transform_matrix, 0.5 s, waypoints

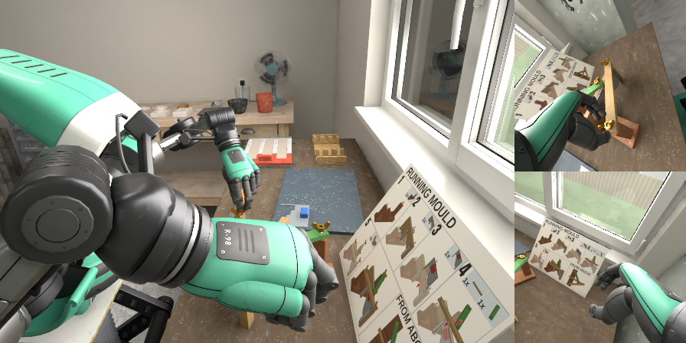R 450 -350 1168, 12 34 -93, 99 0 13, 36, tips 15 21 124, 24 72 125, 6 72 126, -10 41 66, -22 39 60. L 385 113 1019, 3 0 -100, -43 90 -1, 27, tips 15 -26 125, 24 -67 125, 6 -68 125, -10 -42 64, -21 -38 58. Base. Camera 437 -600 1413, 0 92 -40, 100 -2 -6
right matrix: -0.048 0.992 0.118 0.450 0.939 0.005 0.345 -0.350 0.342 0.127 -0.931 1.168; gripper: 0.036; thumb: 0.015 0.021 0.124; index: 0.024 0.072 0.125; middle: 0.006 0.072 0.126; ring: -0.010 0.041 0.066; little: -0.022 0.039 0.060
left matrix: -0.904 -0.426 0.029 0.385 -0.426 0.905 0.003 0.113 -0.028 -0.010 -1.000 1.019; gripper: 0.027; thumb: 0.015 -0.026 0.125; index: 0.024 -0.067 0.125; middle: 0.006 -0.068 0.125; ring: -0.010 -0.042 0.064; little: -0.021 -0.038 0.058
base: 0.000 0.000 0.000

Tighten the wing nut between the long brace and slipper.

right index: 0.024 0.073 0.125; middle: 0.007 0.073 0.126; ring: -0.010 0.041 0.067; little: -0.021 0.039 0.060
left matrix: -0.904 -0.426 0.028 0.385 -0.426 0.905 0.004 0.113 -0.026 -0.009 -1.000 1.036; middle: 0.006 -0.067 0.125; ring: -0.010 -0.040 0.066; little: -0.021 -0.039 0.059
